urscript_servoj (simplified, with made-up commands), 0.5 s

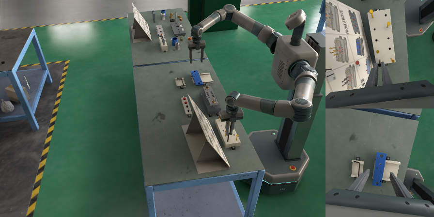R joints 117 49 -119 93 -73 81 -55, 635 -360 164, 0 0 -100, -100 -6 0, 76. L joints 109 63 -112 104 -83 83 -49, 569 422 109, 0 0 -100, -100 -4 0, 12. Torso joints 681. Base. Camera 1010 1671 1360, -3 -78 -63, -100 8 -5
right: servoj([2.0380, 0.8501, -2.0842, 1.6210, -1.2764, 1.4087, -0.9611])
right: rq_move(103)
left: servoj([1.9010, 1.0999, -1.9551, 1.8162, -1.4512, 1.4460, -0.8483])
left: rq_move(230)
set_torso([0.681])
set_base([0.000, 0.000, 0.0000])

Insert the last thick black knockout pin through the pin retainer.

right: servoj([2.0369, 0.8499, -2.0845, 1.6202, -1.2767, 1.4079, -0.9617])
left: servoj([2.0263, 0.9389, -1.8800, 1.8209, -1.3025, 1.5683, -0.6887])
left: rq_move(254)
set_base([0.000, 0.000, -0.0001])
